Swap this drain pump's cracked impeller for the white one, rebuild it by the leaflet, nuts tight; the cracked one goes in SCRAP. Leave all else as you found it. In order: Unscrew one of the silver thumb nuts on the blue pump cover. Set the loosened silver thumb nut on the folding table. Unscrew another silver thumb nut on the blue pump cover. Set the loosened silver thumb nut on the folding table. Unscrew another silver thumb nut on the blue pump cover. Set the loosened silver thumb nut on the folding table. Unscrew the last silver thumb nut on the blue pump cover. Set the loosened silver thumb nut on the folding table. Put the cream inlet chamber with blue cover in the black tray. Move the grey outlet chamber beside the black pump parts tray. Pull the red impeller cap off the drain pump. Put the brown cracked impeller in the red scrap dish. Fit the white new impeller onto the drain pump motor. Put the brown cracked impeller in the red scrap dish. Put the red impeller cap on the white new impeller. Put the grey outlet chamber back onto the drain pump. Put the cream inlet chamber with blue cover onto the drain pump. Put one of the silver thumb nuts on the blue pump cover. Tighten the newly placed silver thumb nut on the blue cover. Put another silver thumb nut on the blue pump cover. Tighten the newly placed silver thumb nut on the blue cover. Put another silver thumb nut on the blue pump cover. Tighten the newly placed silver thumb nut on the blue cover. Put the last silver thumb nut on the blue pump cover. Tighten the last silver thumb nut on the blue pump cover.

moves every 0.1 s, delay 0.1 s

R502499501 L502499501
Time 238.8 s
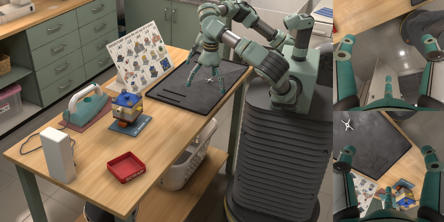C535 R549701652500600500462500407142t500418647i571541647m429541647e597657702 L546687576500600500537500593142t500582647i571459647m429459647e593643526

R502497501 L502497501
R502493501e499495498 L502493501e498494501
R502486500e499488498 L501486500e498487501
R502479500e498481498 L501478500e498479501
R502472500e499475498 L501471500e498474502
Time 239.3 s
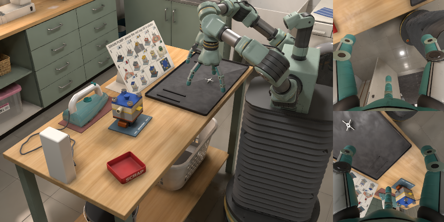C535 R549699652500600500462500407142t500418647i571541647m429541647e597656702 L546685576500600500537500593142t500582647i571459647m429459647e593642526

R502466501e500470496 L502465501e499469504
R501466501e500470497 L502465501e499469503
R501466501e500469497 L502466501e499469503
R502468500e499471497 L502468501e498470502
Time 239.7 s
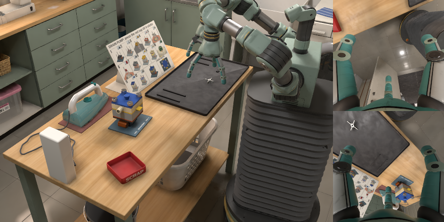C535 R549689652500600500462500407142t500418647i571541647m429541647e597647701 L546675576500600500537500593142t500582647i571459647m429459647e594633526

R502468500e499471498 L501469500e498470502
R502469500e499471498 L502469500e498470501
R502469501e499471499 L502469500e498470501
R502469501e499471499 L502468501e498470501
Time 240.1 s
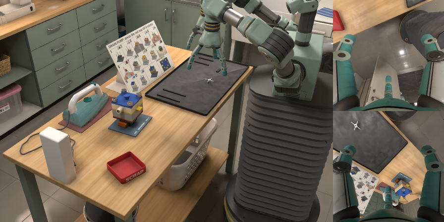C535 R549680652500600500462500407142t500418647i571541647m429541647e597638701 L546666576500600500537500593142t500582647i571459647m429459647e594624526

R502469501e499472499 L502469501e497471501
R502470501e498472499 L502469501e497471501
R501470501e498472499 L501469501e497471501
R501470501e498472499 L501469501e497470501
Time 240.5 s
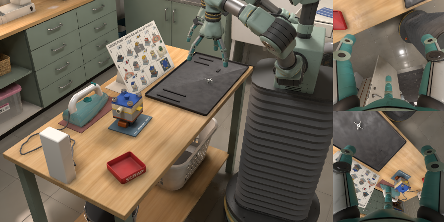C535 R549671652500600500462500407142t500418647i571541647m429541647e598628701 L546657576500600500537500593142t500582647i571459647m429459647e594615526

R502468501e499470498 L501468501e498469502
R502469500e499471498 L502469501e498470501
R502471500e498472499 L502471500e497471500
R502476501e496476501 L502476500e496474498
